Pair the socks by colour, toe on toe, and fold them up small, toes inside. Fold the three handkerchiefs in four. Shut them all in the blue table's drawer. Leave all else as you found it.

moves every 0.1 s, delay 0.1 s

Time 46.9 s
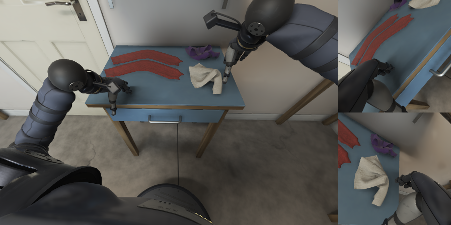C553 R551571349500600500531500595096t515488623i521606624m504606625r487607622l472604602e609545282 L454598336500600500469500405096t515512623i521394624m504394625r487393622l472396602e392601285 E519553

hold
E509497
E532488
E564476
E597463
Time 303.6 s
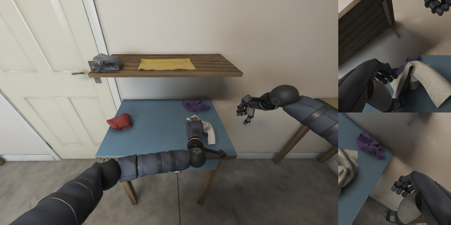C539 R590604371500600505499495600045t515517624i521577626m504577625r487577622l472579609e629571274 L536625372509571570491570430045t515483624i521423625m504423625r487422622l472421609e450603302 E500538

hold
hold
L501500495496500500500t500497500r500506500l500506500
L501500490492500501500t500493499i500503500m500501500
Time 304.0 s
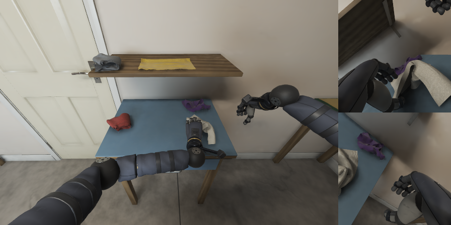C539 R590603371500600505499495600045t515517624i521577626m504577625r487577622l472579609e629571274 L536625371509573568491569428044t515482624i521423625m504423625r487424622l472422609e450603302 E500538

L502501487490500502500t500498500i499500500m501500500
L501501488489500502500t500495500i500503500m500502500r500502500
L499500493488499501500t500501500m500503500r500498500l500498500
L496498500487498501500t500498500i500502500m500501500r500501500l500501500
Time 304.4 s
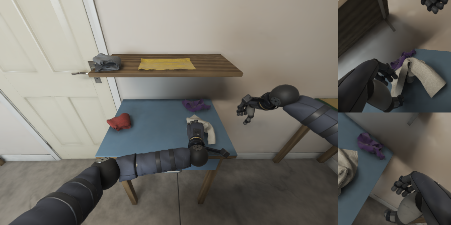C539 R590603371500600505499495600045t515517624i521577626m504577625r487577622l472579609e629571274 L536626366507583555490556418037t515477624i521426625m504425625r487428622l472426609e450603302 E500538

L496498502486498501500t500502500m500502500r500498500l500498500
L496499502486499502500e503490506
L496499502487499502500e503488507
L496498502487498502500e503485508
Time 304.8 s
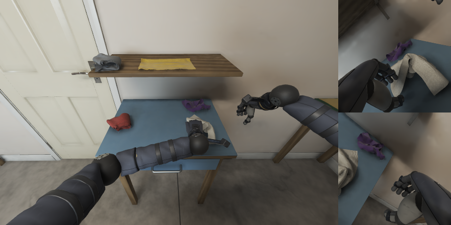C539 R590603371500600505499495600045t515517624i521577626m504577625r487577622l472579609e629571274 L534626366504593537491538408037t515479624i521427625m504427625r487426622l472424609e452599304 E500538

L496498501486498501500e503481510
L496498501487498501500e502480510
L497499501492499501500e501487506
hold
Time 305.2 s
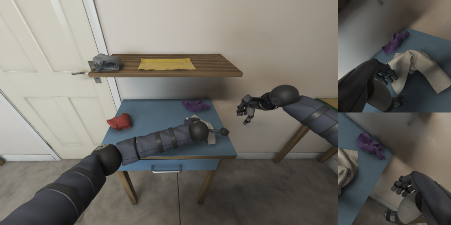C539 R590604371500600505499495600045t515517624i521577626m504577625r487577622l472579609e629571274 L533626366502598521492521403037t515479624i521427625m504427625r487426622l472424609e452592308 E500538

hold
hold
L500501503498499500500
L500503505495499500500e503491504
L499504506494499500500e503488505
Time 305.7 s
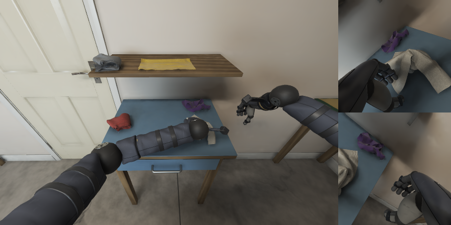C539 R590604371500600505499495600045t515517624i521577626m504577625r487577622l472579609e629571274 L533626367501598518493518402037t515479624i521427625m504427625r487426622l472424609e453590309 E500538

L498503507494498500500e504490504
L499503507494498501500e506490503
L499504506494499501500e506490503
L500504505495500500500e504493502
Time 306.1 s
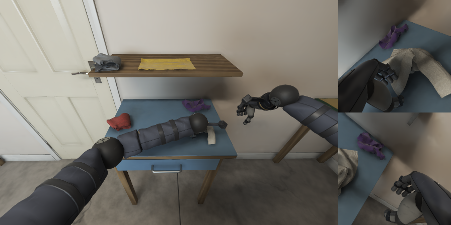C539 R590603371500600505499495600045t515517624i521577626m504577625r487577622l472579609e629571274 L532628369500600508495508400037t515479624i521427625m504427625r487426622l472424609e456586310 E500538

L500506503497500500500e502494502
L499506502498500500500e502493503
L499505502498500500500e501494502
hold
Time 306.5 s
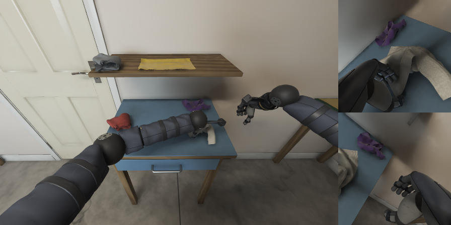C539 R590603371500600505499495600045t515517624i521577626m504577625r487577622l472579609e629571274 L532630371500600504495504400038t515480624i521427625m504427625r487426622l472424609e456583311 E500538

hold
hold
Lt500496500i500503500m500504500r500504500l500505500
Li500504500m500505500r500505500
Li500504500r500505500l500505500e500498501
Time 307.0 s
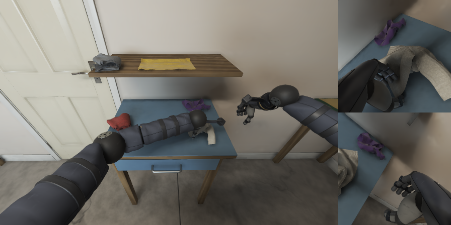C538 R590603371500600505499495600045t515517624i521577626m504577625r487577622l472579609e629571275 L532630371500600503495503400036t515479624i521428625m504429625r487428622l472427609e456583311 E500538

Lt500495500i500504500m500505500r500505500l500505500
Li500504500m500505500r500505500l500505500
L499502500t500495500i500504500m500505500r500505500l500505500
Lt500495500i500504500m500505500r500505500l500505500
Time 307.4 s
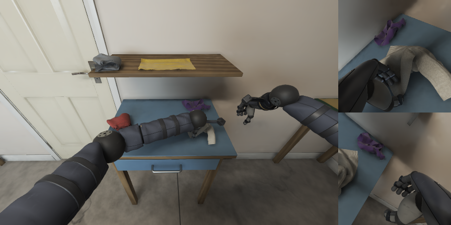C538 R590603371500600505499495600045t515517624i521577626m504577625r487577622l472579609e629571275 L532630371500600503495503400027t515476624i521433625m504435625r487435622l472433609e456582311 E500538

Lt500495500i500504500m500505500r500505500l500505500
Lt500494500i500504500m500505500r500505500l501505500
Lt500494500i500505500m500505500r500505500l501505500
Lt500493500i500505500m500505500r500505500l500505500
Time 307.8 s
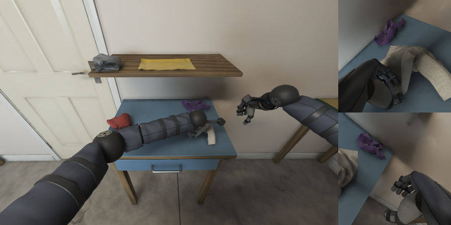C538 R590603371500600505499495600045t515517624i521577626m504577625r487577622l472579609e629571275 L532630370500600503495503400016t515472625i521439625m504442625r487442622l473440609e456582311 E500538

Lt500493499i500505500m500505500r500506500l500505500
Lt500492499i500505500m500505500r500506500l500505500
Lt500493499i500505500m500505500r500506500l500505500
Lt500494500i500506500m500505500r500506500l500505500
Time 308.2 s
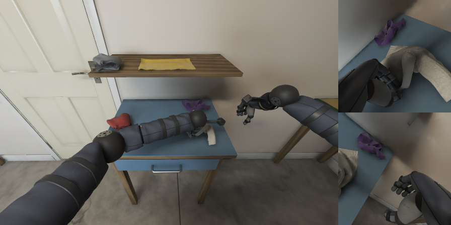C539 R590603371500600505499495600045t515517624i521577626m504577625r487577622l472579609e629571275 L532630370500600503495503400005t515466624i521444626m504447625r487448622l472446609e456582311 E500538

Lt500495500i500506500m500505500l500505500
Lt500494500i500507499m500505500
Lm500502499
Lt501490497i500506498m501503498
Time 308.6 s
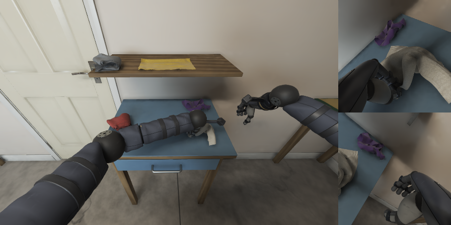C538 R590603371500600505499495600045t515517624i521577626m504577625r487577622l472579609e629571275 L532630371500600504495504400000t514465626i521449626m504451626r487453622l472451609e456582311 E500538

Lt502485495i499508497m501505497
Lt502483494i499509497m501505498
L500503499m500505498e499497501
L500503497e498495502
L499503496e497498501
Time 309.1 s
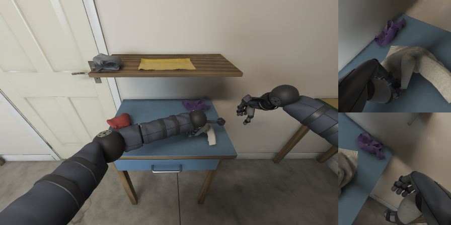C539 R590603371500600505499495600045t515517624i521577626m504577625r487577622l472579609e629571275 L532630370500600504495504400000t514463625i522451625m504452625r487453622l472451609e456580312 E500538

L499503496e498500500
L499503496
L499503496
L500503496
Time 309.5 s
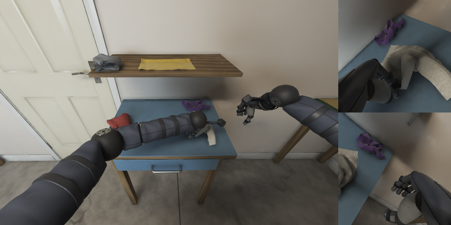C539 R590604371500600505499495600045t515517624i521577626m504577625r487577622l472579609e629571275 L532630369500600504495504400000t514463625i522451625m504452625r487453622l472451609e455580312 E500538

L500503496
L500503495
L499503496
L499503496
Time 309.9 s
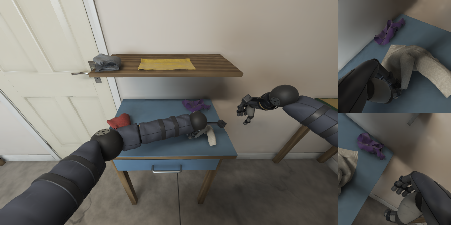C539 R590604371500600505499495600045t515517624i521577626m504577625r487577622l472579609e629571275 L532630368500600504495504400000t514463625i522451625m504452625r487453622l472451609e454581312 E500538

L500503496
L500503497
hold
hold
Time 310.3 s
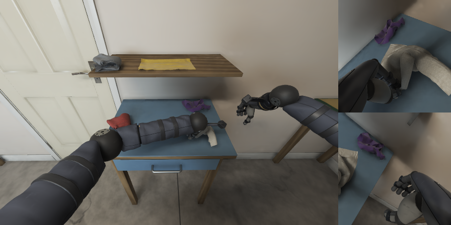C539 R590604371500600505499495600045t515517624i521577626m504577625r487577622l472579609e629571275 L532630367500600504495504400000t514463625i522451625m504452625r487453622l472451609e454581312 E500538

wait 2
L500500499
L500498499
L500495499
L499493500
L499492500
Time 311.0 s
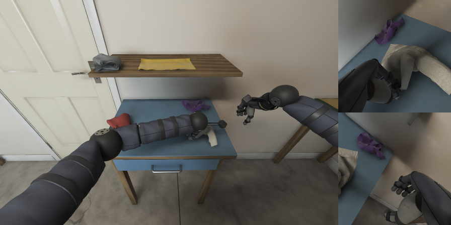C539 R590604371500600505499495600045t515517624i521577626m504577625r487577622l472579609e629571274 L532629366500600503495503400000t514463625i522451625m504452625r487453622l472451609e454580312 E500538

L499493500e499491503
L496493499501501500500e493491503
L491493497502502500500e486496502
L488493497502503500500e483497502
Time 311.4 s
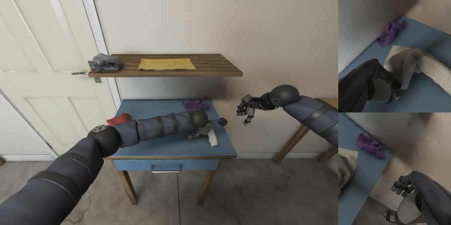C539 R589603371500600505499495600045t515517624i521577626m504577625r487577622l472579609e628571274 L531625366500600504494504400000t514463625i522451625m504452625r487453622l472451609e451577313 E500538

L488493497502503500500
L489493498502503500500
L488493498502503500500
L485495498502503499500
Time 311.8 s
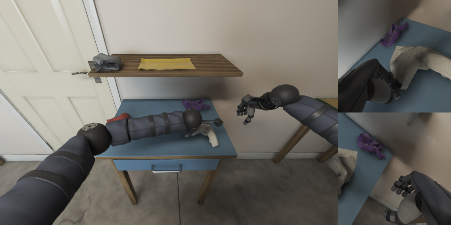C539 R590603371500600505499495600045t515517624i521577626m504577625r487577622l472579609e629571274 L526622365500600508490508401000t514463625i522451625m504452625r487453622l472451609e444576314 E500538

L481498498502504499500
L479500497502504500500
L479500497502504500500
L479500498502504499500
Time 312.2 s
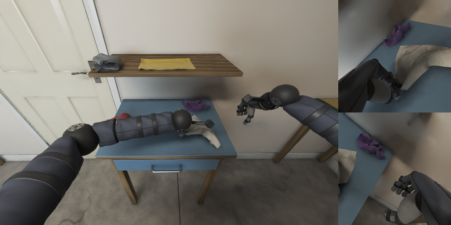C539 R590603371500600505499495600045t515517624i521577626m504577625r487577622l472579609e629571274 L518621364502599511484511402000t514463625i522451625m504452625r487453622l472451609e433577312 E500538

L479500498502503499500e474499495
L479500497502503500500e476497495
L479499497502504500500
L480500498502504500500
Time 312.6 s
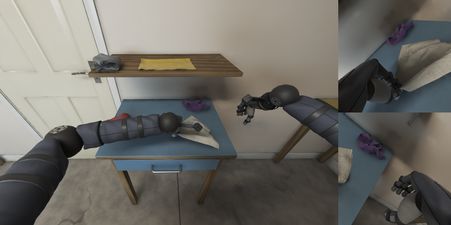C539 R590603371500600505499495600045t515517624i521577626m504577625r487577622l472579609e629571274 L508621363503599514479515403000t514463625i522451625m504452625r487453622l472451609e422577310 E500538

L481500498502503499500
L488500499
L495500500500501500500
hold
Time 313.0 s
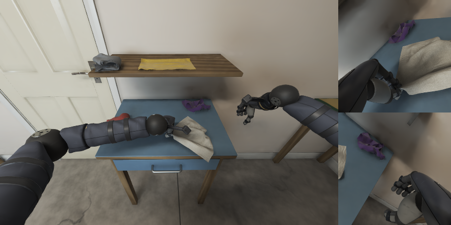C539 R590603371500600505499495600045t515517624i521577626m504577625r487577622l472579609e629571274 L502621363505599517476517405000t514463625i522451625m504452625r487453622l472451609e416577308 E500538

L501499500
hold
hold
hold
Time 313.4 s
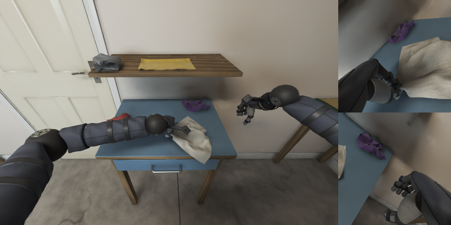C539 R590603371500600505499495600045t515517624i521577626m504577625r487577622l472579609e629571274 L502621363504599516475517405000t514463625i522451625m504452625r487453622l472451609e416577308 E500538

hold
hold
R499500500
R496501499500501502500
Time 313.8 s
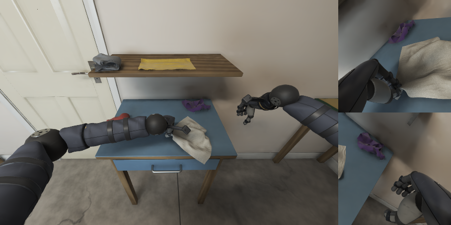C539 R589603371500600505499495600045t515517624i521577626m504577625r487577622l472579609e629571274 L502621363504599516475517405000t514463625i522451625m504452625r487453622l472451609e416577308 E500538

R493502499500502505500
R490504499500503508500
R487505498500504511500
R483505497500505514500
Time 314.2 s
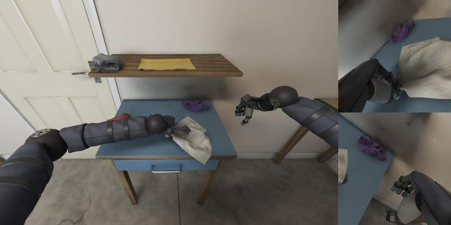C539 R586605371491599505503495600045t515517624i521577626m504577625r487577622l472579609e629572274 L502621363504599516475517405000t514463625i522451625m504452625r487453622l472451609e416577308 E500538

R481505497500506516500
R478505496499507518500
R476505495498509521500
R474504494497510524500
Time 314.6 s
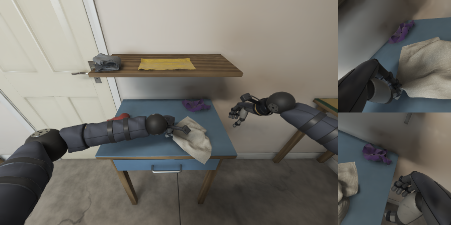C539 R576607369467594506514498599045t515517624i521577626m504577625r487577622l472579609e629575272 L502621363504599516475517405000t514463625i522451625m504452625r487453622l472451609e416577308 E500538

R473503493496511527500
R472501492495512529500 L500500500501500500500
R472499490493512531500
R473496490491513533500
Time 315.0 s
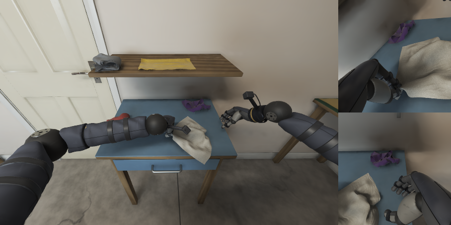C539 R563607366433573509528514595045t515517624i521577626m504577625r487577622l472579609e630580268 L502621363504598517475518405000t514463625i522451625m504452625r487453622l472451609e416577308 E500538

R475494490489514535500
R477493489487515537500
R480492489485515538500
R483490489482515539500
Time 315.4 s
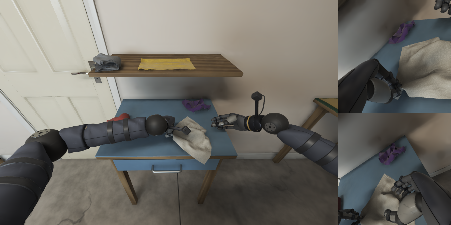C539 R551603361407531518531547583045t515517624i521577626m504577625r487577622l472579609e631584263 L502621363504598517475518405000t514463625i522451625m504452625r487453622l472451609e416577308 E500538

R487489489480515541500
R491489489478515542500
R496490490477515543500
R500491490475515544500
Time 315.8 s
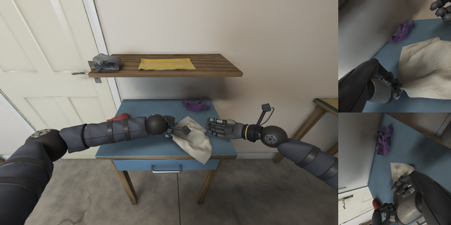C539 R546596358409481538506582557045t515517624i521577626m504577625r487577622l472579609e632587257 L502621363504598517475518405000t514463625i522451625m504452625r487453622l472451609e416577308 E500538

R503493490474514545500
R506495491473513545500e501506485
R508498491473512545500e501507484
R510501491473512545500
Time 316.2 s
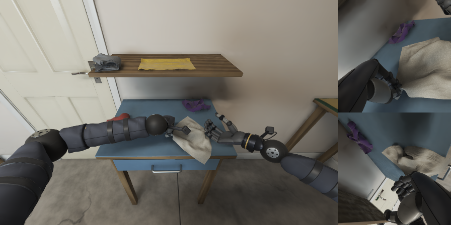C539 R550592355445452568456586525045t515517624i521577626m504577625r487577622l472579609e633588250 L502621363504598517475518405000t514463625i522451625m504452625r487453622l472451609e416577308 E500538

R512504490473511545500e501504484
R512506489473510545500e500506483
R512508488474510545500e501504484
R512509489475510544500e501501486
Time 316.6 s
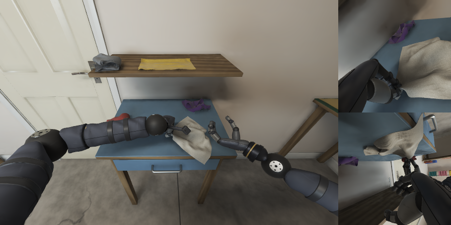C539 R557595351490464593411545508045t515517624i521577626m504577625r487577622l472579609e634589243 L502621363504598517475518405000t514463625i522451625m504452625r487453622l472451609e416577308 E500538

R512511488476510544500e501500486
R512512487478510543500e501499487
R511514486479510541500e502499487
R510513486481510539500e502498488
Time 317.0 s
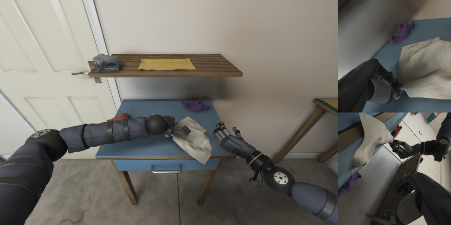C539 R563601346516502599402486516045t515517624i521577626m504577625r487577622l472579609e634589238 L502621363504598517475518405000t514463625i522451625m504452625r487453622l472451609e416577308 E500538

R509512486482510537500e501497489
R509512486484511536500e501497490
R508512485486511534500e501498490
R507511486487510531500e501497492
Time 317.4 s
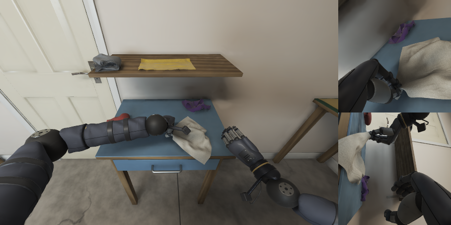C539 R568608340520538590427444540045t515517624i521577626m504577625r487577622l472579609e635587233 L502621363504598517475518405000t514463625i522451625m504452625r487453622l472451609e416577308 E500538

R507509487488510529500e501497492
R506508488490510526500e501497493
R506508488492509523500e500497494
R505507490493509521500e501498495
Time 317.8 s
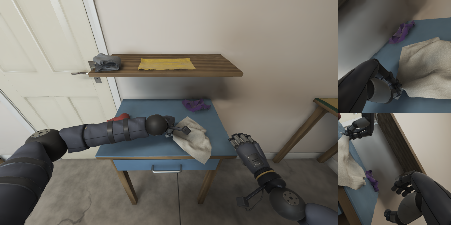C539 R570613334511559580462428559045t515517624i521577626m504577625r487577622l472579609e636586230 L502621363504598517475518405000t514463625i522451625m504452625r487453622l472451609e416577308 E500538

R505506491494508518500e501497496
R504505492495507515500e501497496
R503504493496506513500e501498496
R503503494496505510500
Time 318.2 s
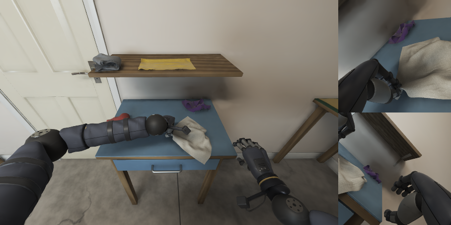C539 R572616330503568573489427568045t515517624i521577626m504577625r487577622l472579609e636584228 L502621363504598517475518405000t514463625i522451625m504452625r487453622l472451609e416577308 E500538

R502503496497504507500
R501502498499502505500
R500500499500501502500
hold
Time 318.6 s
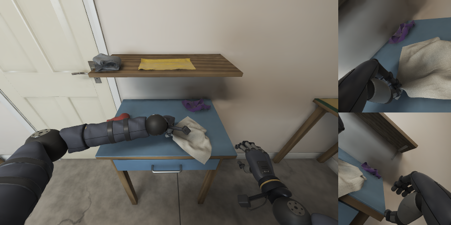C539 R573617328499570571499429570045t515517624i521577626m504577625r487577622l472579609e636585227 L502621363504598517475518405000t514463625i522451625m504452625r487453622l472451609e416577308 E500538

hold
hold
R491507495505501500500t500492500i500508500m500508500r500508500l501508500
R481514491511502500500t500488500i500513500m500513500r500513500l501512499
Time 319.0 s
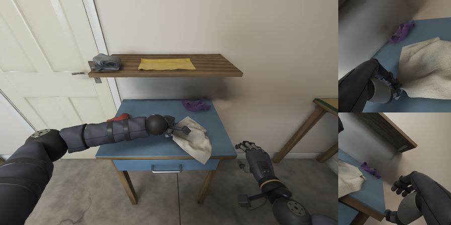C539 R572617328500570572499428570045t515516624i521577626m504577625r487578622l472579609e634589225 L502621363504598517475518405000t514463625i522451625m504452625r487453622l472451609e416577308 E500538

R477516489513503499500m500511500r500511500e468554477
R477515489513503499500e467545480
R476516490513503500500l500501500e466539482
R476516490513502500500l500501500
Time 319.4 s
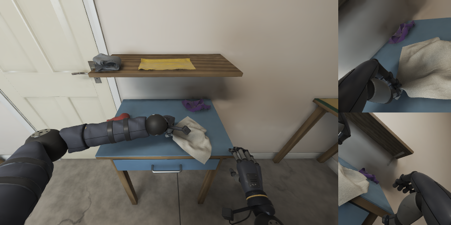C539 R563623324504555583502416555069t515505624i521589626m504589625r487590622l473591608e619610216 L502621363504598517475518405000t514463625i522451625m504452625r487453622l472451609e416577308 E500538

R477516490514502499500
R477516492513503499500
R478514500511503499500
R480513508510503499500
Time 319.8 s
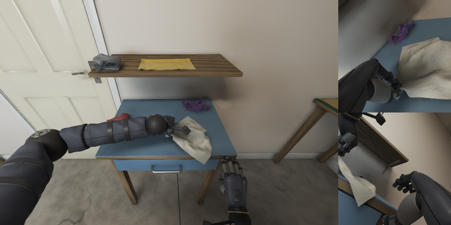C539 R553630320508538592503407538070t515504624i521589626m504589625r487590622l473591608e606622214 L502621363504598517475518405000t514463625i522451625m504452625r487453622l472451609e416577308 E500538

R481513513509503499500
R480513514509504499500
R480512513509504498500
R482511512508503499500
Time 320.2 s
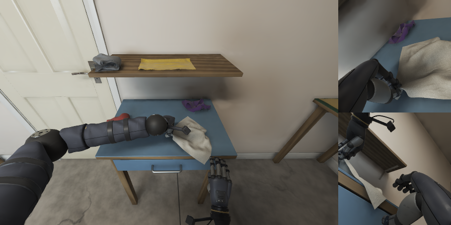C539 R544635326514524596503403523070t515504624i521589626m504589625r487590622l473591608e593631221 L502621363504598517475518405000t514463625i522451625m504452625r487453622l472451609e416577308 E500538

R489507508505502499500
hold
hold
hold
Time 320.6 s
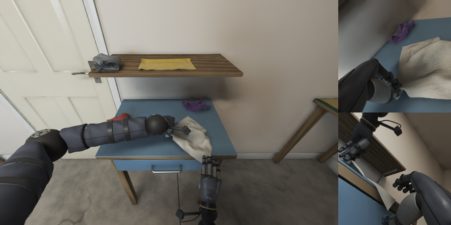C539 R540637328517517597502402517070t515504624i521589626m504589625r487590622l473591608e589633224 L502621363504598517475518405000t514463625i522451625m504452625r487453622l472451609e416577308 E500538

R501500507
R502499514
R503499517
R503498515
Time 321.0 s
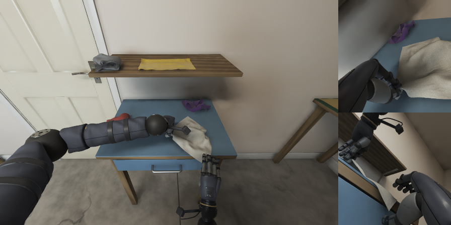C539 R541637332517517597502402517070t515504624i521589626m504589625r487590622l473591608e589634227 L502621363504598517475518405000t514463625i522451625m504452625r487453622l472451609e416577308 E500538

R501493509
R500488502
R500487496
R500487493
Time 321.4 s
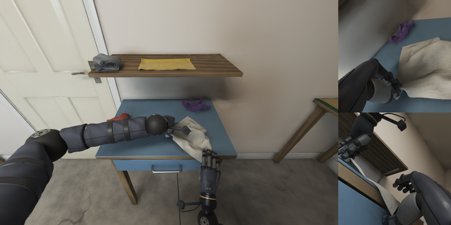C539 R541634335517518597502402517070t515504624i521589626m504589625r487590622l473591608e589634228 L502621363504598517475518405000t514463625i522451625m504452625r487453622l472451609e416577308 E500538

R500486492498499501500
R501486493496500501500
R501486496495500501500
R500486499495500501500
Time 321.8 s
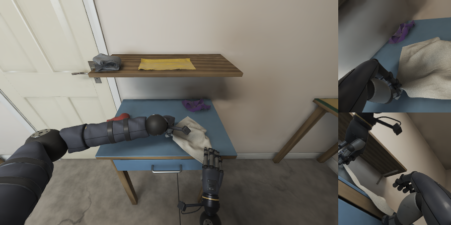C539 R542628332516522596503402522070t515504624i521589626m504589625r487590622l473591608e591633224 L502621363504598517475518405000t514463625i522451625m504452625r487453622l472451609e416577308 E500538

R500492500496500501500
hold
hold
R501499501499500500500t500505500i500497500m500496500r500496500l500494501
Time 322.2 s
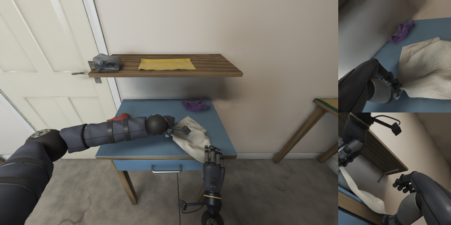C539 R542625332516527595504404526070t515504624i521589626m504589625r487590622l473591608e590633223 L502621363504598517475518405000t514463625i522451625m504452625r487453622l472451609e416577308 E500538

R501498502498500500500t500506500m500495500r500495500l500493501
R501499501497500500500t500506500i500497500m500495500r500495500
R500502500497500501500t500505500i500496500m500495500r500495500l500496500
R500503500497500501500t500505500m500495500r500495500l500496500
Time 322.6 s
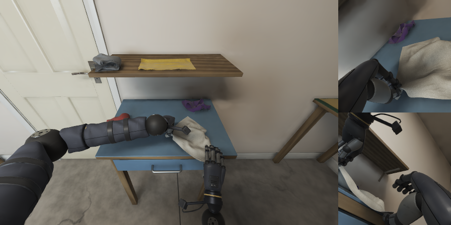C539 R542625333516530594505405530060t515510624i521586626m504584625r487585622l473584609e590633222 L502621363504598517475518405000t514463625i522451625m504452625r487453622l472451609e416577308 E500538

R500503500497500500500t500504500i500496500m500495500r500495500l500496500
R500502500496500500500t500504500i500496500m500495500r500495500l500496500
R500502500496500501500t500504500i500495500m500495500r500495500l500496500
R500502500497500501500i500495500m500495500r500495500l500496500
